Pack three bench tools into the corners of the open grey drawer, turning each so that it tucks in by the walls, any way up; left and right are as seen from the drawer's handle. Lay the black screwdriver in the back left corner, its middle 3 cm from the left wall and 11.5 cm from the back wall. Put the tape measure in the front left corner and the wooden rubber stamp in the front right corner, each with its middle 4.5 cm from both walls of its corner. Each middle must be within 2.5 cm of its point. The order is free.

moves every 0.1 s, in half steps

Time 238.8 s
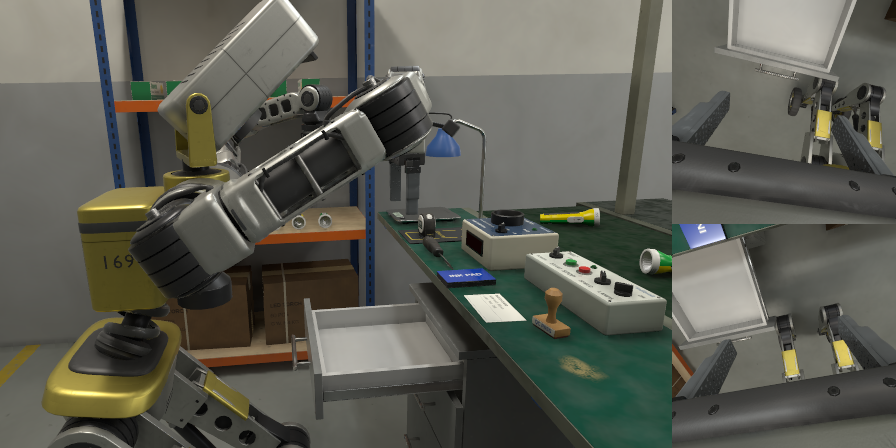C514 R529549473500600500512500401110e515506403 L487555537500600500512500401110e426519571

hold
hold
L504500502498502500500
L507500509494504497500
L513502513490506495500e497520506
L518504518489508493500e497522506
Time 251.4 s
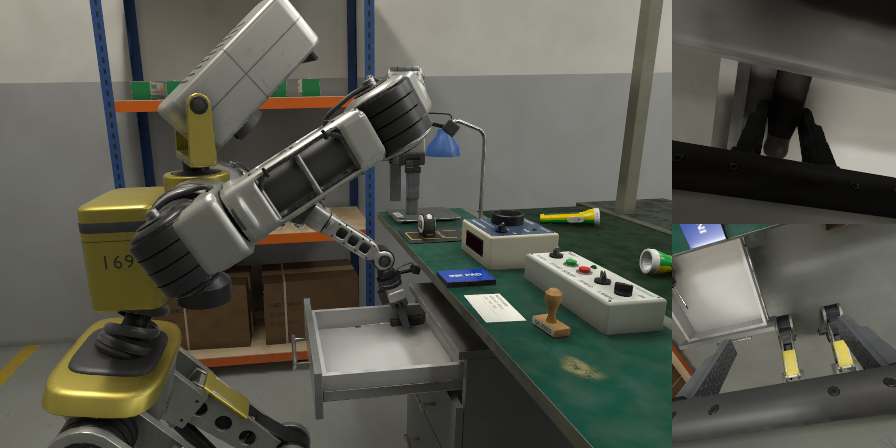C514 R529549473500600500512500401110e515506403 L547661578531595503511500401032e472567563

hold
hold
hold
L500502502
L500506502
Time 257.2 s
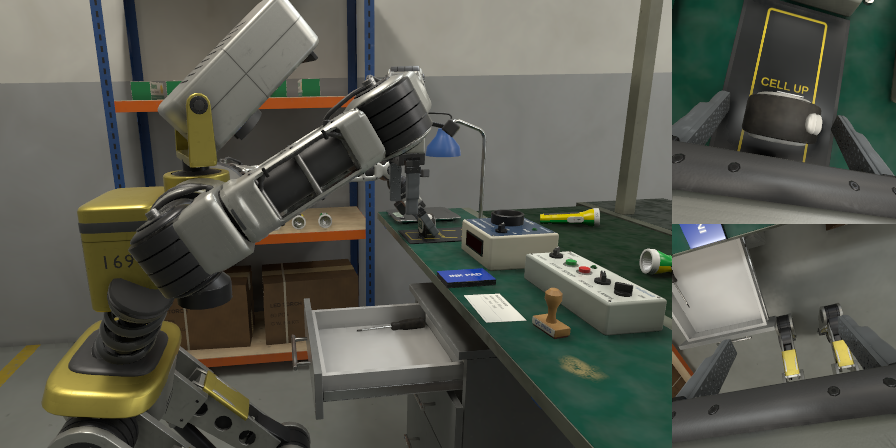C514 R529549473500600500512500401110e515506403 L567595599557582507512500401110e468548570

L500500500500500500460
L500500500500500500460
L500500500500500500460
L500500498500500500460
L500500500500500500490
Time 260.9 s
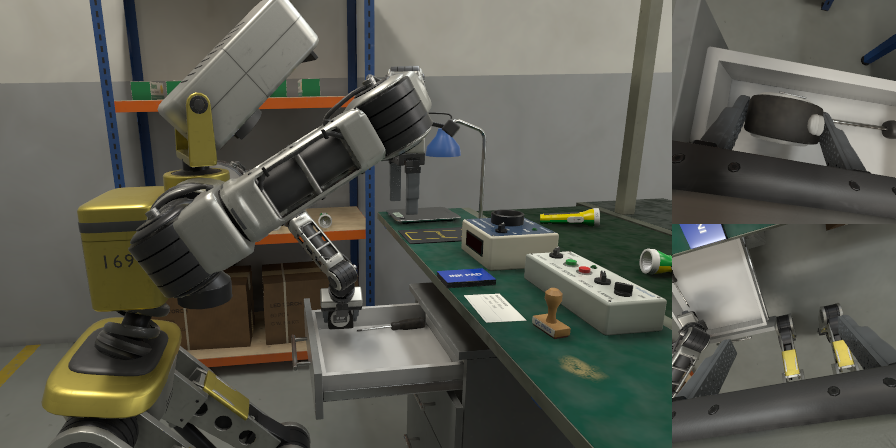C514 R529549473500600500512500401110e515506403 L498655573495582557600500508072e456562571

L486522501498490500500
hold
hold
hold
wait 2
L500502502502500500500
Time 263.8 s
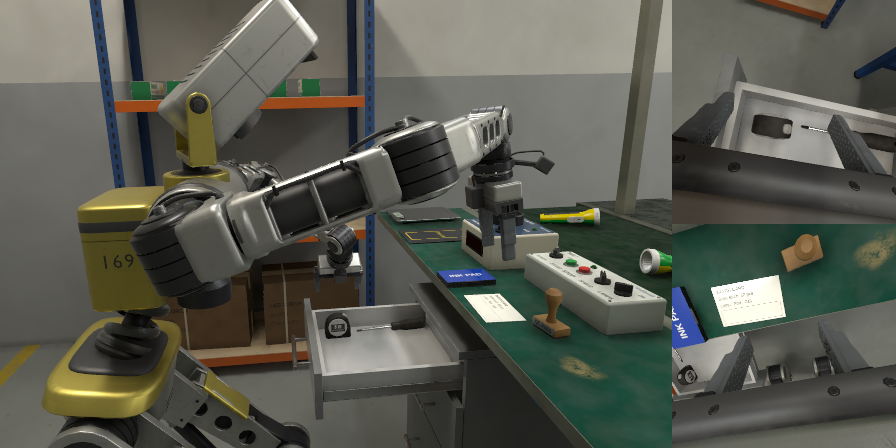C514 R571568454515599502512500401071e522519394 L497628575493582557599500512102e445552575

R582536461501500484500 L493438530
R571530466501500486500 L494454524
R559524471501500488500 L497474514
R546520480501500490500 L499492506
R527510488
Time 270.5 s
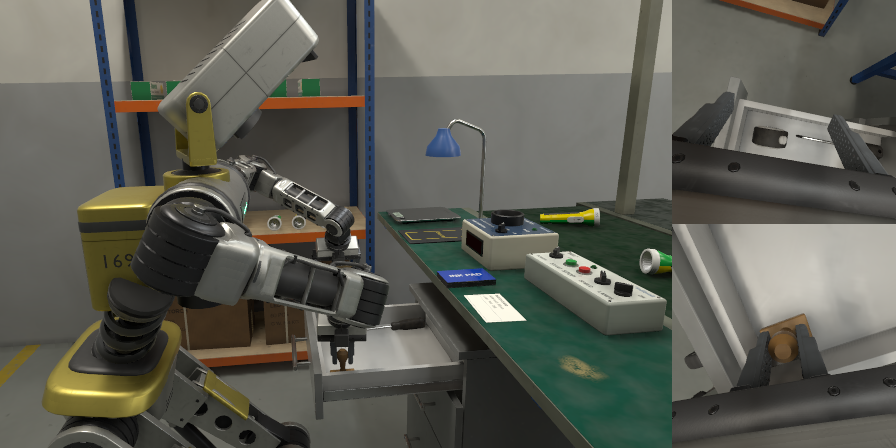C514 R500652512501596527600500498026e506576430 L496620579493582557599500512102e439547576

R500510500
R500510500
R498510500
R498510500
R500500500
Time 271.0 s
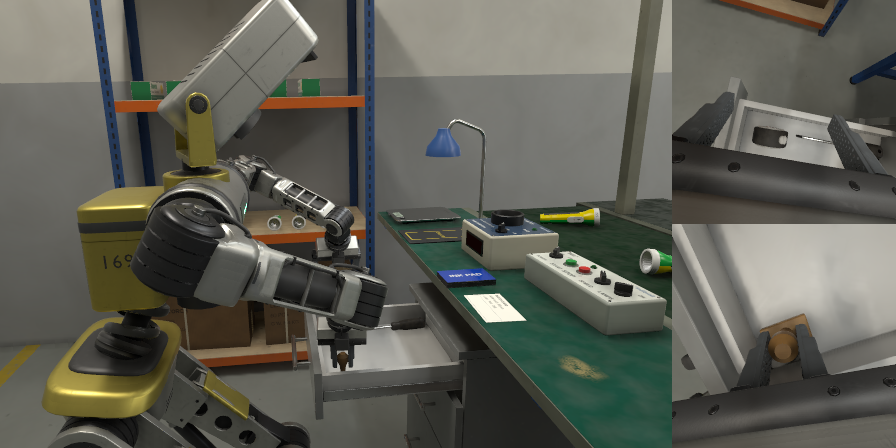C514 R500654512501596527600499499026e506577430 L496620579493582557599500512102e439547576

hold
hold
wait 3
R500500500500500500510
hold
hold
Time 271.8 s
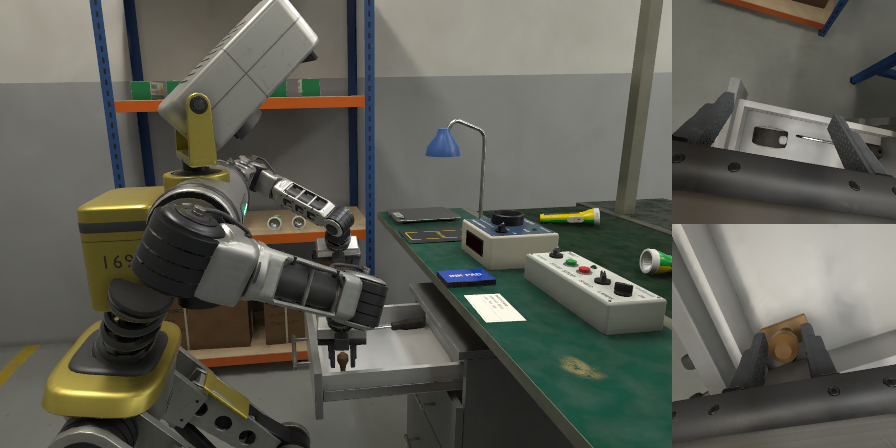C514 R500654512501596527600499499036e506577430 L496620579493582557599500512102e439547576

hold
R500492500
R498476498
R499454494
R501434490
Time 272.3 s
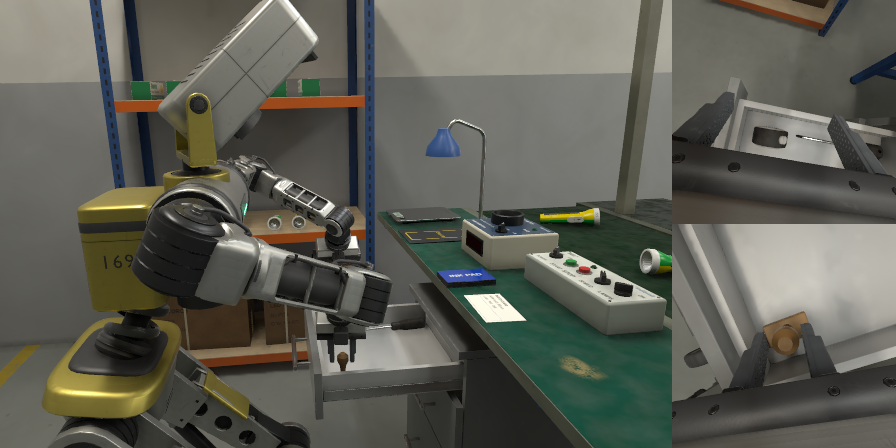C514 R500649512501596527600499499036e508574429 L496620579493582557599500512102e439547576

R501422488498500500530
R501416490
R501420490
R499430490500500502500
R501440492
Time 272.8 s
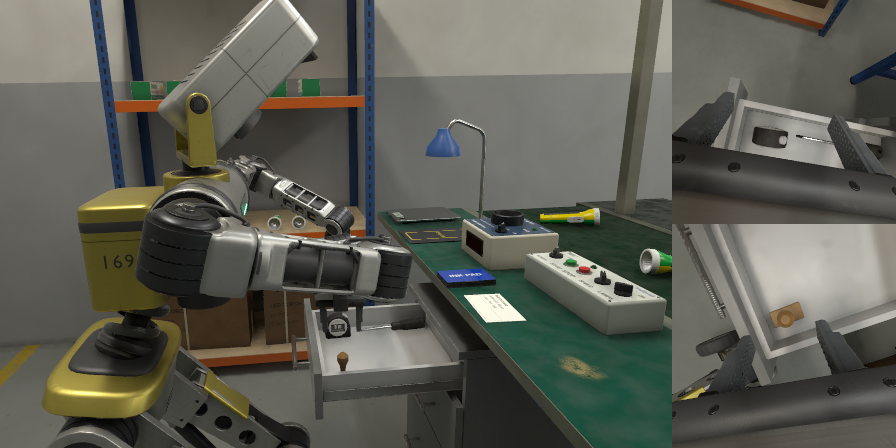C514 R500627508501597526600499499066e515563425 L496620579493582557599500512102e439547576

R501450494
R498464496
R500482498
R500496500
hold
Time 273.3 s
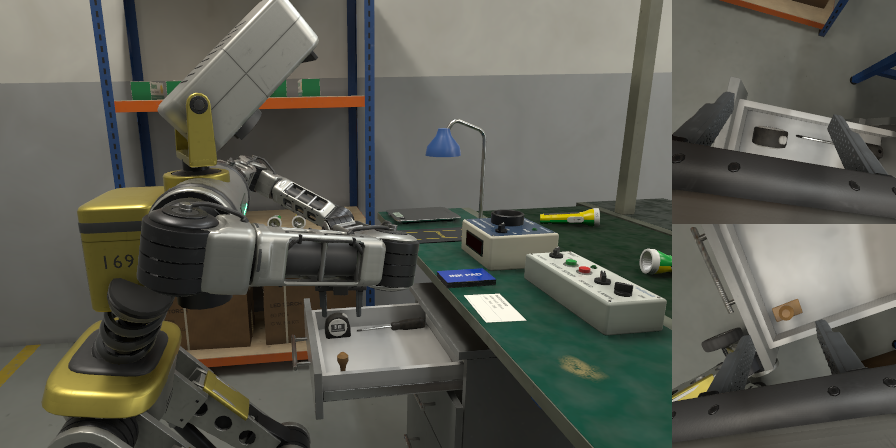C514 R500619508501597526600500498066e517558424 L496620579493582557599500512102e439547576

hold
hold
hold
hold
hold
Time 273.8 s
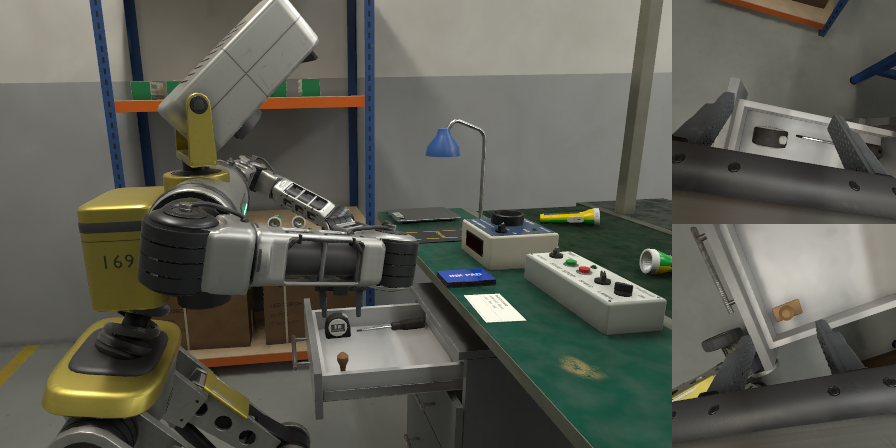C514 R500619508501597526600500499066e517558424 L496620579493582557599500512102e439547576

hold
hold
hold
hold
hold
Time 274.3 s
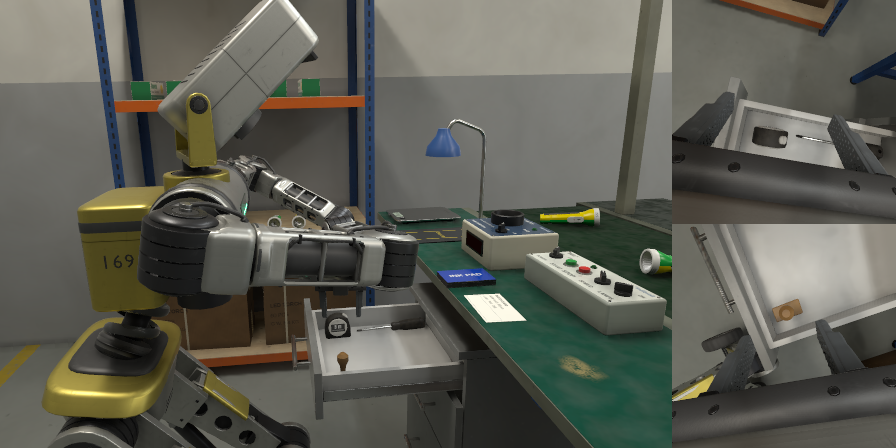C514 R500619508501597526600500499066e517558424 L496620579493582557599500512102e439547576

done
